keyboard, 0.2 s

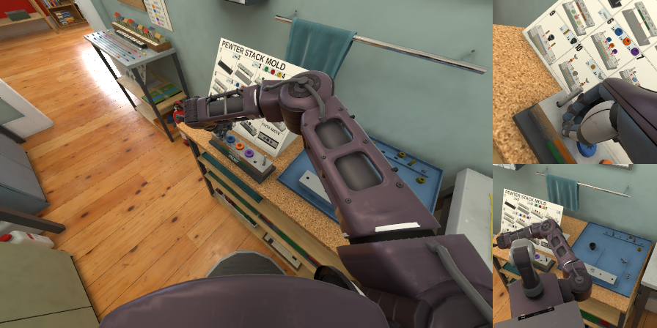R -95 441 443, 2 100 4, 40 -4 92, 3, tips 12 32 105, 20 47 106, 5 48 105, -9 35 49, -18 35 44. Base. Camera 509, 0 82 57, 100 0 0

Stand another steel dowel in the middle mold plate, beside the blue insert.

> z8 thumb 0 -5 0 index 0 6 0 middle 0 5 0 ring 0 0 1
